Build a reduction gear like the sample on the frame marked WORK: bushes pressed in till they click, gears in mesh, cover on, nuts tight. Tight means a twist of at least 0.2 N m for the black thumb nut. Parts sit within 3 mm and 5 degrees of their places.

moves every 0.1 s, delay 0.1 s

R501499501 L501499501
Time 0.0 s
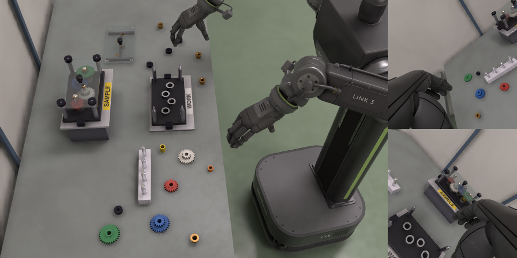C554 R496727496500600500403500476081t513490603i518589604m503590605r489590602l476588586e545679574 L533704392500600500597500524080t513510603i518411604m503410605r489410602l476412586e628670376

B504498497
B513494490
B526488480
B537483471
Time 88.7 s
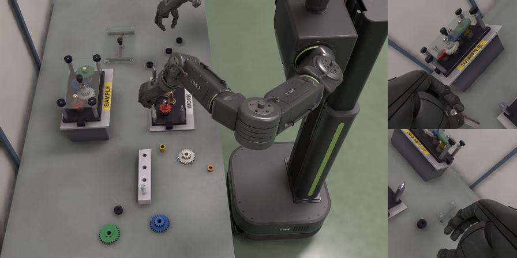C554 R475759549500600500403500476020t513523605i520555605m506556605r492534555l482533550e539702618 L469753457500600500600500494003t512469604i520456605m505452605r492466548l482466544e536695392

L512501569500502500500e465492547
R501500500 L511503568500502500500e467494550
L511506565501502500500e470497551
L511510559501502500500r500499499
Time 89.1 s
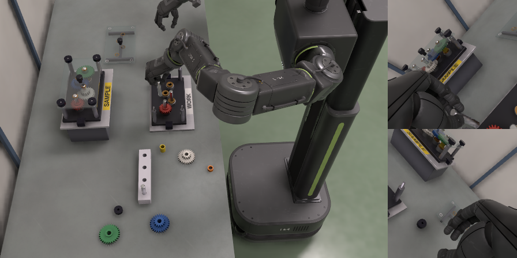C554 R475759550500600500403500476020t513523605i520555605m506556605r492534555l482533550e539702618 L472754483500600499600500492003t512469604i520456605m505452605r492465548l482465543e522691411

L509513544501502500500
L506514529
L503511514
hold
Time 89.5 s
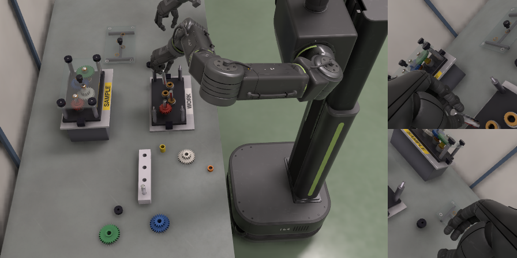C554 R475759550500600499403500476020t513523605i520555605m506556605r492534555l482533550e539702618 L474758495500600500600500490003t512469604i520456605m505452605r492464547l482465543e517693421

L502502500
hold
hold
hold
hold
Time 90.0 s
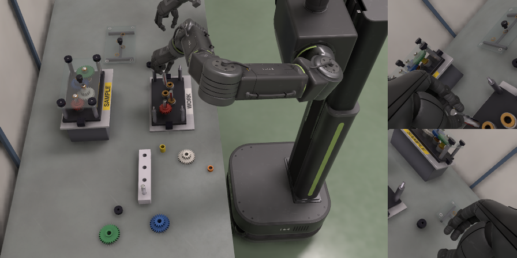C554 R475759550500600499403500476020t513523605i520555605m506556605r492534555l482533550e539702618 L474759495500600500599500490003t512469604i520456605m505452605r492464547l482465543e516694422

hold
R501499498 L501499498
hold
R501499498
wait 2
L503513500500501504500
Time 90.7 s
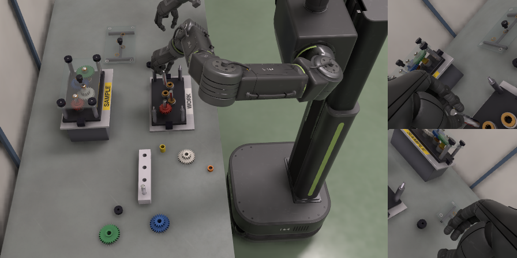C554 R475759549500600499403500476020t513523605i520555605m506556605r492534555l482533550e539701618 L474759495500600500599500490003t512469604i520456605m505452605r492464547l482465543e516694421

L505525501499501507500
L505530501e493516506
R501499499 L503526500500500504500e494514507
L502518499
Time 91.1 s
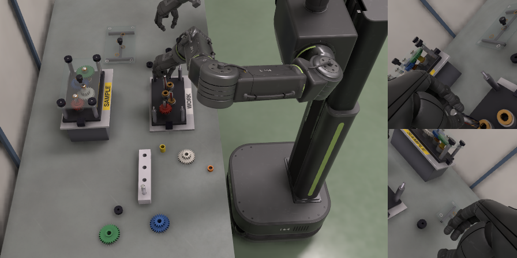C554 R475759549500600499403500476020t513523605i520555605m506556605r492534555l482533550e539701618 L474767495495600499599505489003t512469604i520456605m505452605r492464547l482465543e515697423

L502513499
L502508499
L501506499
L501507499
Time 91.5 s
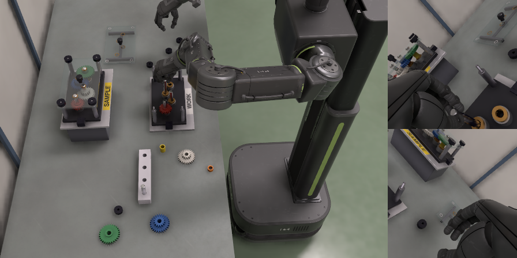C554 R475759549500600499403500475020t513523605i520555605m506556605r492534555l482533550e539701618 L475771495493600500599506489003t512469604i520456605m505452605r492464547l482465543e514700423

L501509499
L501511499
L501511499t500490497
hold
